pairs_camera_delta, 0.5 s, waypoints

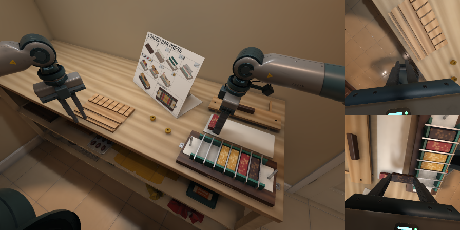R 191 30 624, -7 66 75, -47 64 -61, 80. L -360 8 606, 0 70 72, 80 -43 42, 20. Base. Camera 564, 0 -70 -72

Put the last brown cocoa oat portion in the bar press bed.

R: position x=-65 y=+56 z=-67 rotation rx=+3.0 ry=-5.9 rz=+4.6 grip=-4 | L: position x=+0 y=-1 z=+0 | base forward=+0 left=+0 turn_left=+0.0
